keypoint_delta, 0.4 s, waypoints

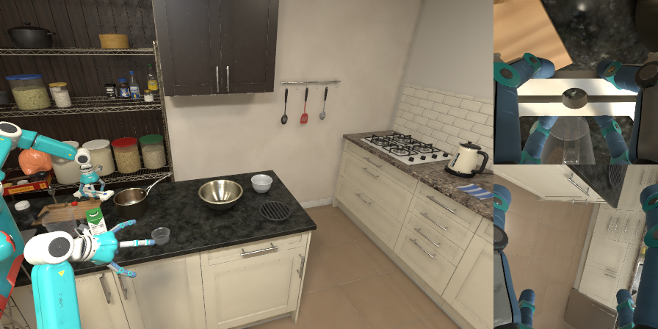R -321 543 549, 46 61 64, 87 -45 -19, 126, tips 0 -73 123, 72 0 123, 0 72 123, -72 0 123. L -798 747 1142, 0 100 0, 82 0 57, 52, tips 0 33 122, 33 0 122, 0 -33 122, -33 0 123. Base. Camera 886, 1 44 90, 100 -1 0

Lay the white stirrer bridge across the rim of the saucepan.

L582461507497500477507500523t500471486i460500477m500541477r541500476 B500500500
